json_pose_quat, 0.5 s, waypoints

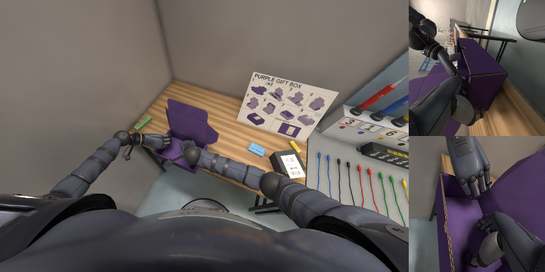R 416 132 17, 0 0 -100, 88 47 0, 67, tips 14 5 125, 21 88 125, 4 87 125, -13 91 121, -28 91 109. L 476 260 44, 66 -22 -72, 32 95 0, 22, tips 15 -29 124, 21 -65 125, 4 -66 125, -13 -66 122, -27 -68 110. Base. Head 5 59. Camera 115 5 723, 52 5 -85, 9 -100 0
{"right": {"position": [0.416, 0.132, 0.017], "rotation": [0.000, 0.514, 0.858, -0.001], "gripper": 0.067, "thumb": [0.014, 0.005, 0.125], "index": [0.021, 0.088, 0.125], "middle": [0.004, 0.087, 0.125], "ring": [-0.013, 0.091, 0.121], "little": [-0.028, 0.091, 0.109]}, "left": {"position": [0.476, 0.260, 0.044], "rotation": [0.373, 0.151, 0.914, -0.059], "gripper": 0.022, "thumb": [0.015, -0.029, 0.124], "index": [0.021, -0.065, 0.125], "middle": [0.004, -0.066, 0.125], "ring": [-0.013, -0.066, 0.122], "little": [-0.027, -0.068, 0.110]}, "base": [0.000, 0.000, 0.000], "head": [0.087, 1.027]}

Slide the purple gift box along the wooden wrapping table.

{"right": {"position": [0.414, 0.129, 0.006], "rotation": [-0.001, 0.515, 0.857, -0.006], "gripper": 0.070, "thumb": [0.015, 0.004, 0.125], "index": [0.021, 0.089, 0.125], "middle": [0.004, 0.089, 0.125], "ring": [-0.012, 0.090, 0.121], "little": [-0.028, 0.092, 0.109]}, "left": {"position": [0.470, 0.263, 0.045], "rotation": [0.338, 0.152, 0.927, -0.056], "gripper": 0.006, "thumb": [0.017, -0.043, 0.121], "index": [0.021, -0.059, 0.124], "middle": [0.004, -0.061, 0.124], "ring": [-0.013, -0.060, 0.122], "little": [-0.027, -0.062, 0.110]}}
